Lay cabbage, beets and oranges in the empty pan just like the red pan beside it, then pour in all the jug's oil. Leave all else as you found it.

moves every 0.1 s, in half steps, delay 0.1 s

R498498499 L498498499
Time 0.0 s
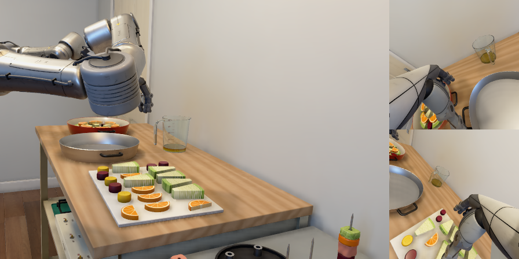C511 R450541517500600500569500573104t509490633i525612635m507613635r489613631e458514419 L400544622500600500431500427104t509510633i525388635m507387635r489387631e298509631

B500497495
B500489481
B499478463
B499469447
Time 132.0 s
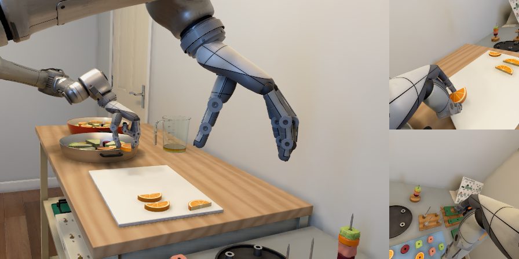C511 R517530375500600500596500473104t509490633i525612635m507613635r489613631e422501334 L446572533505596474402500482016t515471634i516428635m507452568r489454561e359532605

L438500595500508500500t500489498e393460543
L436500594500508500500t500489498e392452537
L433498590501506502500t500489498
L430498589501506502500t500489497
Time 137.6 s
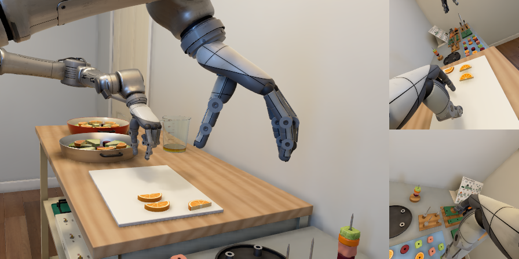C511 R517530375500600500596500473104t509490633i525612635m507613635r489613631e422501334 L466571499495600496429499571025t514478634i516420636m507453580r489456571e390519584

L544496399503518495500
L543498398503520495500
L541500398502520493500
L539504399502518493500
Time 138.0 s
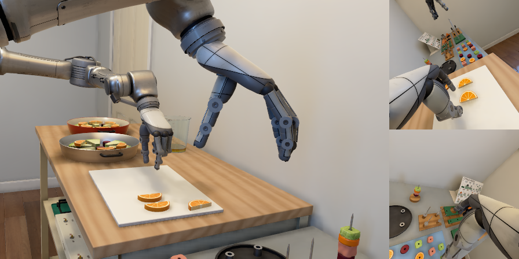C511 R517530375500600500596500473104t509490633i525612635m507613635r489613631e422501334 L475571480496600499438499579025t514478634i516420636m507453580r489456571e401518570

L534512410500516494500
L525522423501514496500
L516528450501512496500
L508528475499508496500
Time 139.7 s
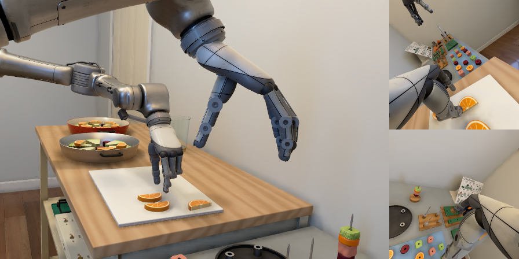C511 R517530375500600500596500473104t509490633i525612635m507613635r489613631e422501334 L482580461501600500450500587025t514478634i516420636m507453580r489456571e410522547

L494556502e499530488
L497548503500500500500t500499500i500502500e498532486
L496538501t501496500i500505500e498528486
L498526499i500505500e500518485
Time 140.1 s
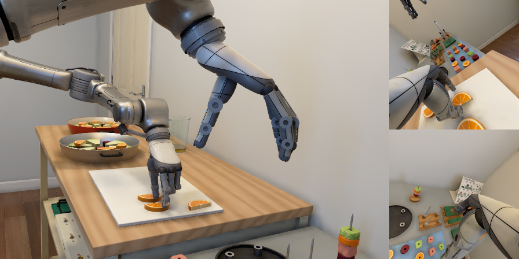C511 R517530375500600500596500473104t509490633i525612635m507613635r489613631e422501334 L482589461500600500450500587025t514478634i516421636m507453580r489456571e409527546

L496514501t501496500i500505500
L496504501t501496500i500505500
Li500505500
L497498503t500500501i500506500
L497484503t500497500i501505499
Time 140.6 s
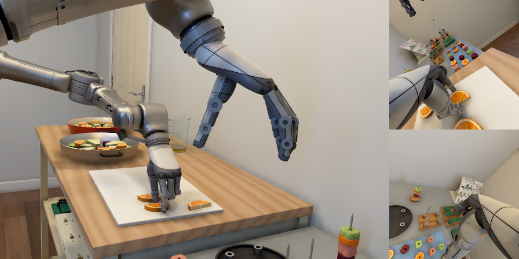C511 R517530375500600500596500473104t509490633i525612635m507613635r489613631e422501334 L482592461500600499450501587018t515474634i516426636m507453580r489456571e409529545

L497466503t500492498i501508497m500500498r500500498
L493438506500506500500t501487497i501510497m500500496r500500497
L485420514500514500500t501488497r500500497
L469416539500520500500t501488497i501511498m500500497r500500497
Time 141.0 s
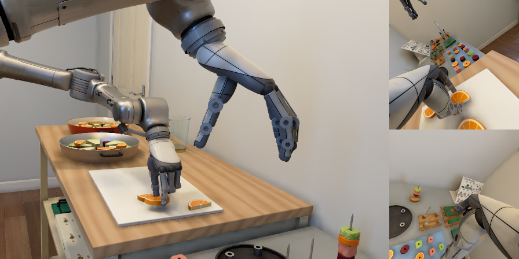C511 R517530375500600500596500473104t509490633i525612635m507613635r489613631e422501334 L482584462500600500453500588016t515473634i516428635m507453577r489456569e409523548

L453430564500522500500t501489497m500500497r500500497
L440454584500524500500t501489497m500500497r500500497e469478585
L431476593501524502500t501490498m500500497r500500497e461490587
L428490596501524502500t501490498m500500497r500499497e456500584
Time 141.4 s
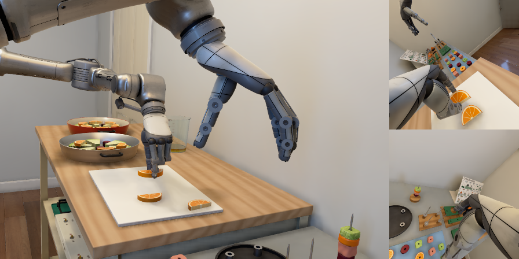C511 R517530375500600500596500473104t509490633i525612635m507613635r489613631e422501334 L474572472501600500465501594015t515472634i516428636m507453574r489456566e406519560

L428498596499524502500t501490498m500500497r500499497e451504581
L428500596501524502500t501489498m500500497r500499497
L428500596501522504500t501489498m500499497r500499498
L428500596501522504500t501489498
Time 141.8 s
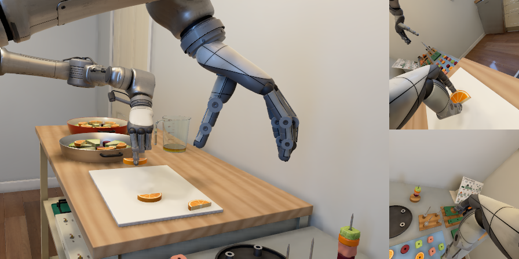C511 R517530375500600500596500473104t509490633i525612635m507613635r489613631e422501334 L458571494501600500483500599015t515472634i516428636m507453570r489455562e392519582

L429500598501524502500t501489497r500498499
L429500598501524502500t501489497m500499499
L428498596501524502500t500489497e436496556
L428500596501524502500t500489498i502511497e435490552
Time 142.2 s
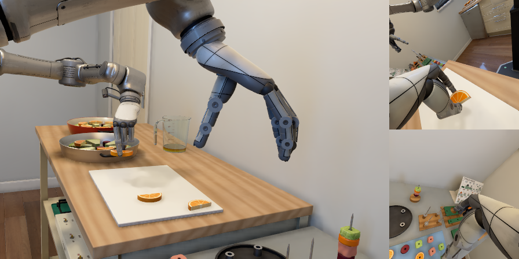C511 R517530375500600500596500473104t509490633i525612635m507613635r489613631e422501334 L444571513501600500499500600016t515472634i516428636m507452568r489453560e377520596

L428500596501524502500t500489498
L428500596501522504500t500489498
L428500596501522504500t500489497
L429500598501524502500t500489497
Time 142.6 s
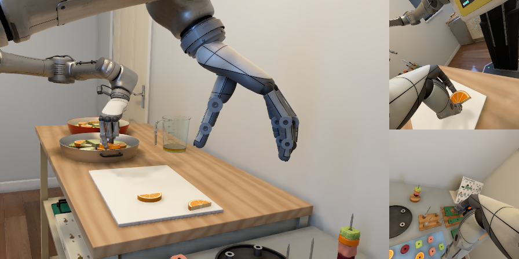C511 R517530375500600500596500473104t509490633i525612635m507613635r489613631e422502334 L430571532501600500515500599016t515472634i517429635m507451568r489453560e362518606

L429500598501524502500t500489497e432486532
L429500598501524502500t500489497
L428500596501524502500t500489497
L428502596501524502500t500489498
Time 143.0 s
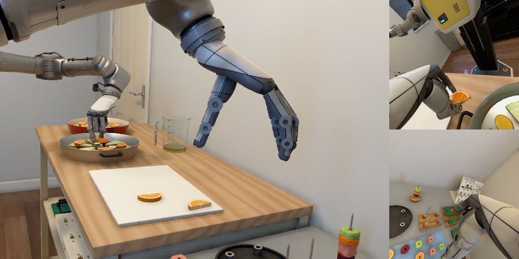C511 R517530375500600500596500473104t509490633i525612635m507613635r489613631e422501334 L418571549501600500529500596016t515472634i517429635m507451568r489453560e351516611

L429506593501522502500t500489498
L436514587501520502500t500489498e442486515
L445522573501518502500t500488497e455494510
L461528550502514501500t500488497
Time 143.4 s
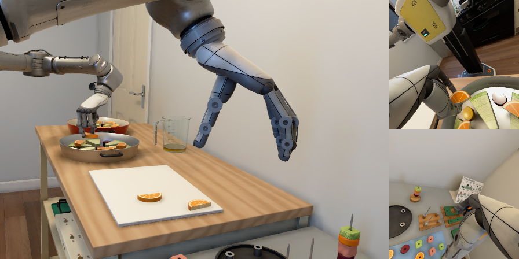C511 R517530375500600500596500473104t509490633i525612635m507613635r489613631e422502334 L403573570501600499545501589016t515473634i517429635m507451568r489453560e334514616

L479530528502510501500t500488497
L489520511t500489497
L495508503t500489497
Lt500489498
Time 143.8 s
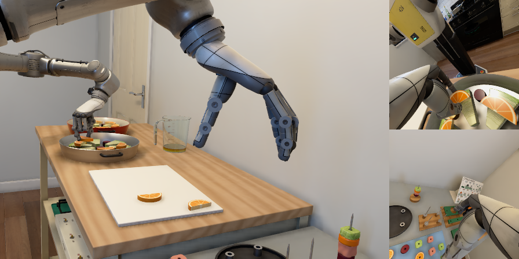C511 R517530375500600500596500473104t509490633i525612635m507613635r489613631e422502334 L399578575500600499550500587016t515472634i517429635m507451568r489453560e332515616

Lt500489498
L498500501t500489498
L499514504500502500500t500488497
L500530506t500488497
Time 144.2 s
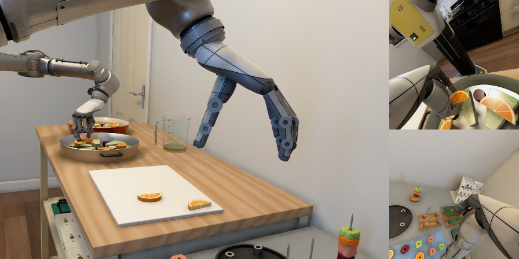C511 R517530375500600500596500473104t509490633i525612635m507613635r489613631e422502334 L399578575500600500550500587016t515472634i517429635m507451568r489453560e333516616

L499536504t500489497
L499532502t500489497
L498522501t500489497
L498512499t500491498i501508498
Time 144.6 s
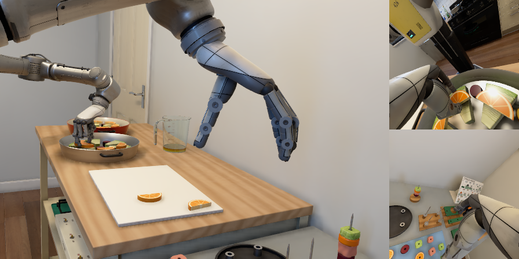C511 R517530375500600500596500473104t509490633i525612635m507613635r489613631e422502334 L399585576499600500551501586016t515472634i517429635m507451568r489453560e333520615

L498506499t500497500i500503500
Lt500501500i500499500
hold
L496496501i500499500
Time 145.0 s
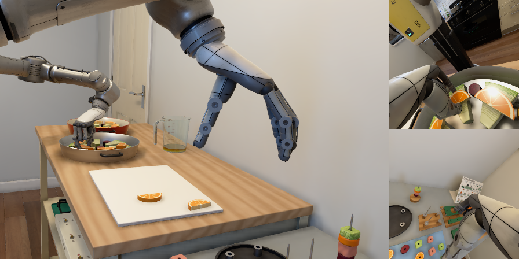C511 R517530375500600500596500473104t509490633i525612635m507613635r489613631e422502334 L399587575500600500550500586018t515473634i516428636m507451568r489453560e333520615

L496482501t500501500i500499500
L500464500t499503500i500497500
L508444492499492498500
L519434478499484496500t500501500i500499500m500500501r500501501e508468500
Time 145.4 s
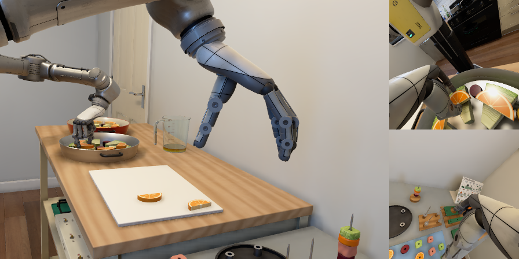C511 R517530375500600500596500473104t509490633i525612635m507613635r489613631e422502334 L400582575500600500550500587022t514476634i516425636m507451568r489453560e333517616

L540442456499480496500t500503500i500496500m500501506r500502505e528474497
L560460437497478497500t500501500r500503507
L571482425497478495500m500500506r500503507
L577490422497478495500m500500506r500501506
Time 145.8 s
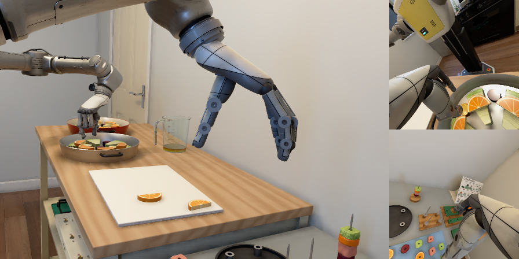C511 R517530375500600500596500473104t509490633i525612635m507613635r489613631e422501334 L409572565502600499537500593025t514478634i516421636m507452573r489456566e341515614

L576498420498476494500m499501506
L576498420498476492500e566514476
L576498420498476492500r500500501e569514471
L574500420498478492500m500500501e568510469
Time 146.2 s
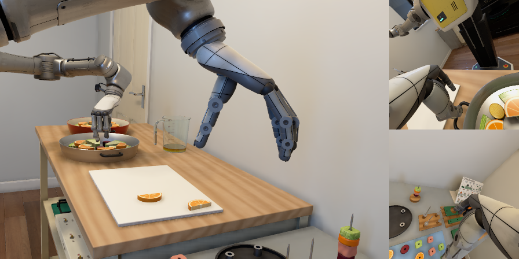C511 R517530375500600500596500473104t509490633i525612635m507613635r489613631e422501334 L426571549506600499522499598025t514478634i517420636m506453579r489456570e355518609

L576500420498478492500r500500501
L576500420498476492500
L576500420498476492500
L576500420500476492500
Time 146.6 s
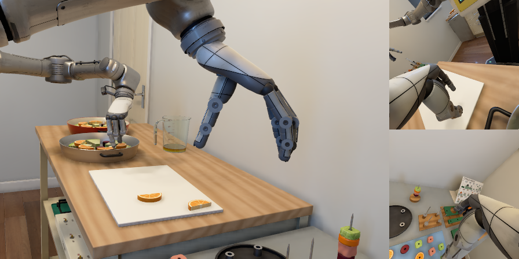C511 R517530375500600500596500473104t509490633i525612635m507613635r489613631e422501334 L440571535509600500508500600025t514478634i517420636m507453580r489456571e366519604

L576498420500476492500
L576500420500476492500e567500447
L576500420499478490500
L576500420500478492500
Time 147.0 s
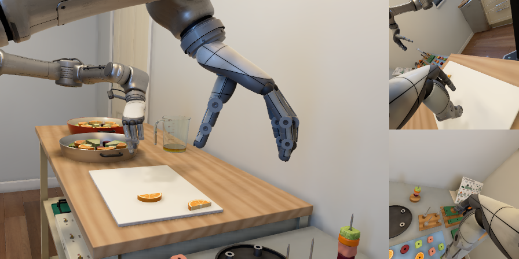C511 R517530375500600500596500473104t509490633i525612635m507613635r489613631e422501334 L458571516513599502489500599025t514478634i517420636m507453580r489456571e383520591

L576500420502476491500
L578498419502476491500
L576498418502476491500
L576498418502476491500
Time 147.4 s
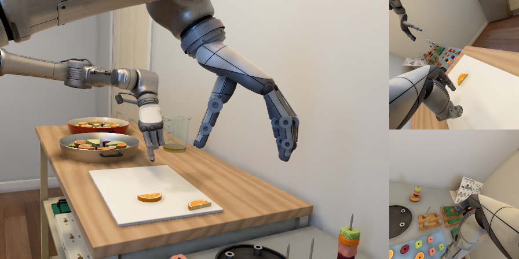C511 R517530375500600500596500473104t509490633i525612635m507613635r489613631e422501334 L475572500516599505473499596025t514478634i517420636m507453580r489456571e396521576

L576500420502476491500e558500406
L578500419502476491500e552496401
L576502420502476491500
L574506420502478491500
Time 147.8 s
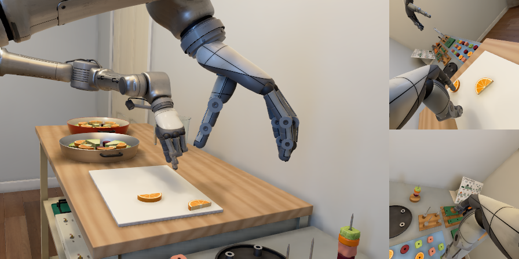C511 R517530375500600500596500473104t509490633i525612635m507613635r489613631e422501334 L491572483518598509457499590025t514478634i517420636m507453580r489456571e407520557

L566514431502480493500
L555524442502482493500
L535530462502486493500
L518530481503490495500
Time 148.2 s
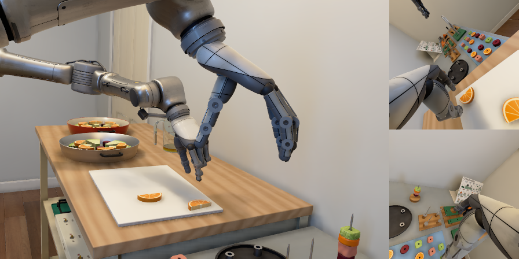C511 R517530375500600500596500473104t509490633i525612635m507613635r489613631e422501334 L504575470520597513446499584025t514478634i517420636m507453580r489456571e412522538

L505520495501494496500
hold
hold
hold
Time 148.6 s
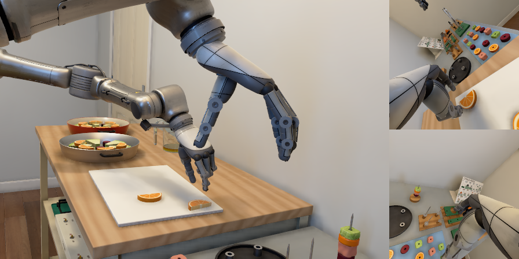C511 R517530375500600500596500473104t509490633i525612635m507613635r489613631e422501334 L506579469521597515443500582025t514478634i517420636m507453580r489456571e412524536

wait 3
L496498501
hold
hold
L497520503
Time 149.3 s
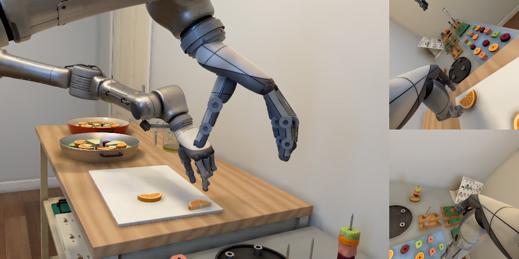C511 R517530375500600500596500473104t509490633i525612635m507613635r489613631e422501334 L506579468521597515443500582025t514478634i517420636m507453580r489456571e412524536

L495540505e499520488
L495552503e500514485
L497546503t500499501i500502500e504504482
L496538501t501496501i500506500e504502482
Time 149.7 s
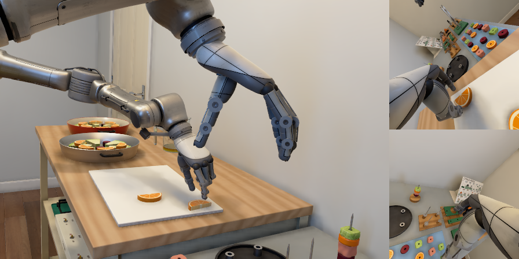C511 R517530375500600500596500473104t509490633i525612635m507613635r489613631e422501334 L506587469521597515443500582025t514478634i517420636m507453580r489456571e412526535

L496524501t501496500e504498484
L497512503t501494500i500506500e501502489
L497504503t501494500i500506500
Lt500499500i500506500
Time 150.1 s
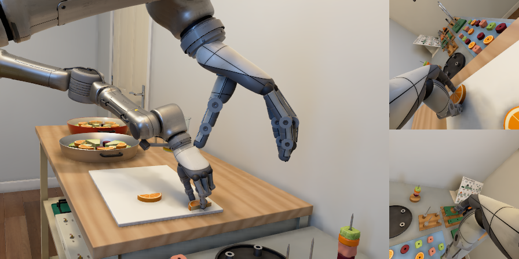C511 R517530375500600500596500473104t509490633i525612635m507613635r489613631e422501334 L506592469521597515443500582019t515474634i517425636m507453580r489456571e412526534

L497500503t500497499i500505499
L496486501t500493498i501509498m500500498r500500497
L497468503t501488497i502512496m500500496
L491438506t500490498i501509498r500500497
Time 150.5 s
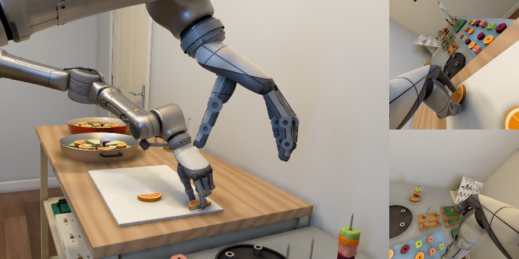C511 R517530375500600500596500473104t509490633i525612635m507613635r489613631e422501334 L506591469521597515443500582017t515473634i516427636m507453580r489456571e412526534

L484416517t500494499i501505499m500500497r500500497
L467416538t500495499i500504499m500500497r500500497
L448430563500502500500t500494499i501506499m500500497r500500497e482456590
L436456585t500493498i501507498m500500497r500500497e470468607
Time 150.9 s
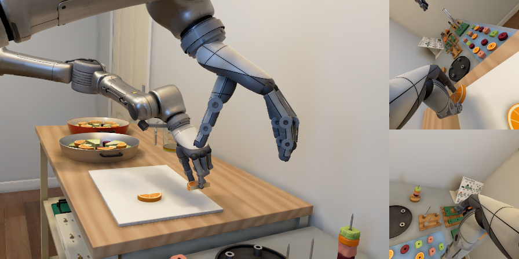C511 R517530375500600500596500473104t509490633i525612635m507613635r489613631e422501334 L503577472522597515443500582016t515472634i517427636m507453575r489456567e412518543

L430476595501502502500t500492498i501508498m500500497r500499497
L426494596t500490498i501509498m500500497r500499497
L428496596501502502500t500489497i501510497m500500497
L426500596t500489497m500499497r500499498
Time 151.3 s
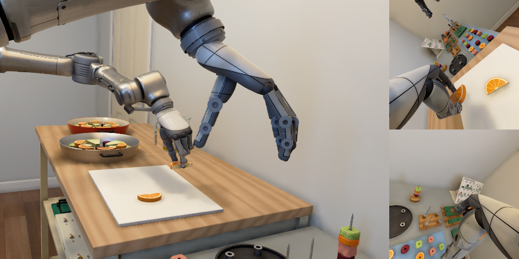C511 R517530375500600500596500473104t509490633i525612635m507613635r489613631e422501334 L488571493522596515444500583016t515472634i517428635m507453571r489455563e400514571

L426500596501502502500t500489497i501511497e437492589
L426500596t500489498r500499499e431490584
L425500599501502502500t500489498m500499499r499499499e424488582
L427502598t500489498e419488577
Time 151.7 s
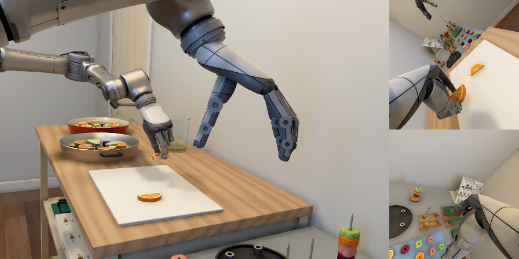C511 R517530375500600500596500473104t509490633i525612635m507613635r489613631e422501334 L474571512523596515445500583016t515472634i516428635m507452568r489454561e385512590

L426502596499502502500t500489498
L426500596t500489498
L426500596501502502500t500489498
L426500596t500489497
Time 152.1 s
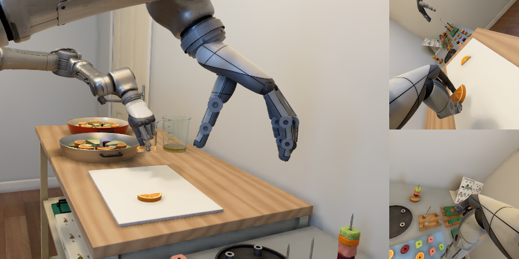C511 R517530375500600500596500473104t509490633i525612635m507613635r489613631e422502334 L459571531523596514446501584016t515472634i516428635m507451568r488454560e367510604

L427500598501502502500t500489497
L427500598t500489497
L426500596501502502500t500489498e405466533
L426500596t500489498
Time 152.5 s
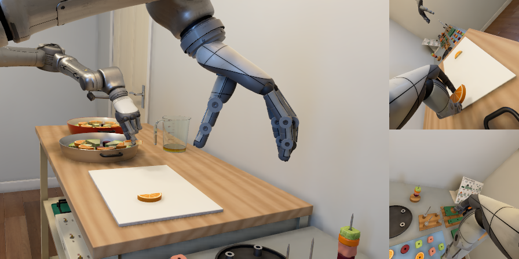C511 R517530375500600500596500473104t509490633i525612635m507613635r489613631e422501334 L445571551523596514447500585016t515472634i516428635m507451568r488454560e346505613

L429500598501502502500t500489498
L426502596t500489497
L427500598t500489497
L427498598501502502500t500489497
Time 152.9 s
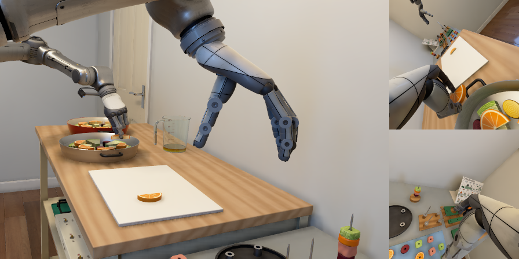C511 R517530375500600500596500473104t509490633i525612635m507613635r489613631e422501334 L432571568523596514448500585016t515472634i516428635m507451568r488454560e331500616

L429498598t500489498
L428500596t500489498
L428500596500502500500t500489498e430482494
L427502598t500488497e438482492
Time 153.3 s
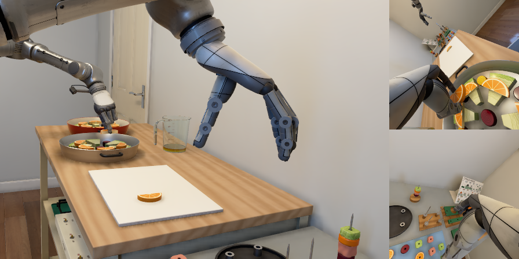C511 R517530375500600500596500473104t509490633i525612635m507613635r489613631e422501334 L416571589523596514449500586016t515472634i516428635m507451568r488454560e310495616

L428504596t500488497
L434512586501502502500t500489497
L445520573t499489497
L463528549t499489497
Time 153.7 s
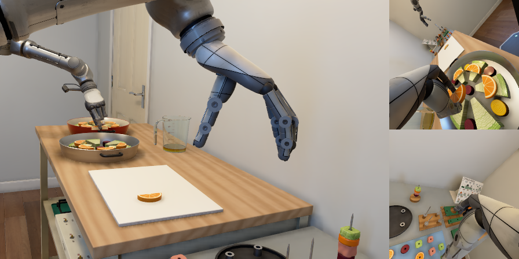C511 R517530375500600500596500473104t509490633i525612635m507613635r489613631e422501334 L404572606523596513450500586016t515471634i516428635m507451568r488454560e301494614

L480530528t499492498i501508499
L491520513t499495499i501505499m500500501r501500501
Lt499496499m500501503r501501502
Lt499495499r500501503
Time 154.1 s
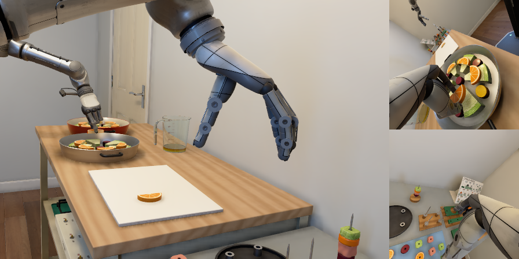C511 R517530375500600500596500473104t509490633i525612635m507613635r489613631e422501334 L399578613523597513450500587016t515472634i516427635m507451568r489454561e299495614

L498498499t499495499m500501503
Lt498494499
Lt498494499
Lt498494499i500505499m500500501
L501500498t498494499
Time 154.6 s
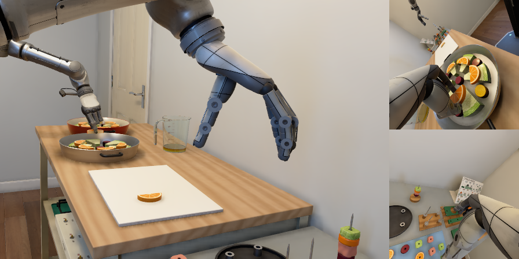C511 R517530375500600500596500473104t509490633i525612635m507613635r489613631e422501334 L399578613522597513450500587017t515473634i517428635m507453571r489455563e299495614

Lt499494498
Lt499494498r500500501
L498498501t499494499
Lt499495499
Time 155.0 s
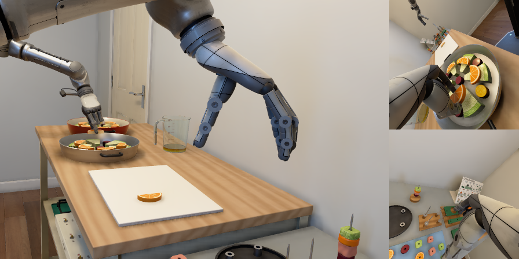C511 R517530375500600500596500473104t509490633i525612635m507613635r489613631e422501334 L399578613522597513450500587016t515472634i516427635m507453572r489455564e299495614

L498506501t499495499
L498524499498500501500t499494499
L498534499t498494499
L498534499t498494499
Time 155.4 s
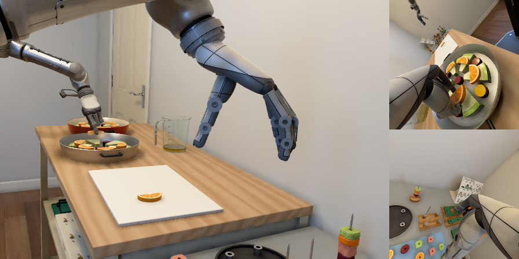C511 R517530375500600500596500473104t509490633i525612635m507613635r489613631e422501334 L399580613522597513450500587016t515473634i516427635m507453572r489455564e300496615

L498526499t498494499
L498518499t498494499
L498510499t499497500i500503500
Lt500500499i500501500
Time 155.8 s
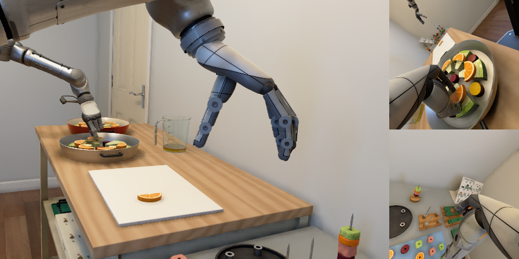C511 R517530375500600500596500473104t509490633i525612635m507613635r489613631e422501334 L399586613522597513450500587016t515472634i516427635m507453572r489455564e301499615

Lt500501500i500499500
L498498501
L498490501t500501500i500499500
L498474501t500501500i500499500e499486498
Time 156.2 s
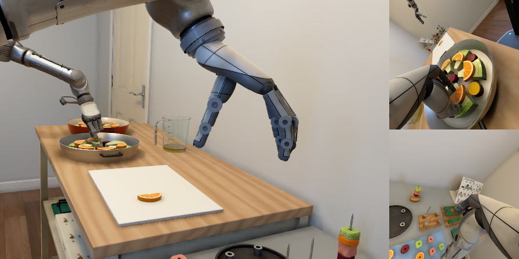C511 R517530375500600500596500473104t509490633i525612635m507613635r489613631e422501334 L399587612522597513450500587019t514474634i516426636m507453572r489455564e301500615

L502452493t500503500i500497500e497478497
L509432479500502500500m500500501r500500501e495474495
L521434455i500497500m500500502r500501504e503476497
L537452428500502500500t500502500i500497500m500500506r500501505e523488502
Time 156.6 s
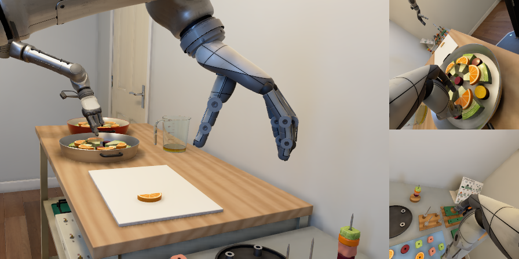C511 R517530375500600500596500473104t509490633i525612635m507613635r489613631e422501334 L401576610522597513451500587023t514477634i516423636m507453573r489455565e300494614

L550472408m500500506r501501505e539498506
L554488399m500500505r501501503e548506508
L553494397499502498500e556510508
L551498397m500500502e566516507
